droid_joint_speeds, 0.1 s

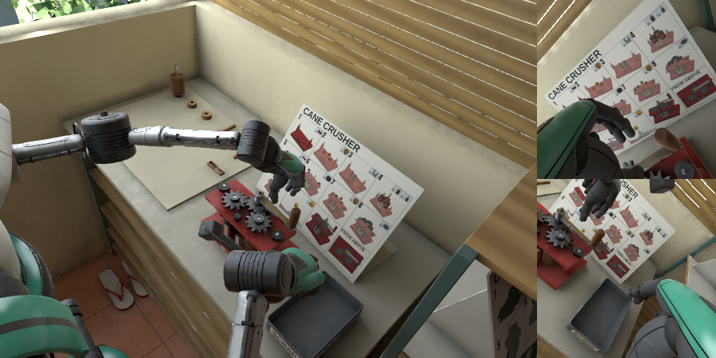R joints 68 87 -38 129 84 -76 32, 434 -286 263, 0 1 -100, 98 18 0, 96, tips 15 -12 123, 23 106 124, 6 106 125, -10 40 66, -21 39 60. L joints 93 -3 -67 63 39 -93 59, 614 -87 231, 0 6 -100, -100 -7 0, 36, tips 15 -21 125, 24 -72 126, 7 -72 125, -10 -41 66, -22 -39 59. Torso joints 231. Base. Camera 159 -502 846, 51 52 -68, 77 -63 9

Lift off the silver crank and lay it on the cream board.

[-0.01, 0.16, 0.00, 0.01, 0.12, 0.10, -0.08, 0.00, 0.000, 0.000, 0.000, 0.000, 0.000, 0.000, 0.000, 0.000, 0.000, 0.000, 0.000, 0.000, 0.000, 0.000, 0.000, 0.09, 0.08, -0.50, 0.06, 0.30, 0.27, 0.30, 0.62, 0.000, 0.000, 0.000, 0.000, 0.000, 0.000, 0.000, 0.000, 0.000, 0.000, 0.000, 0.000, 0.000, 0.000, 0.000, -0.003, 0.000, 0.000, 0.00]
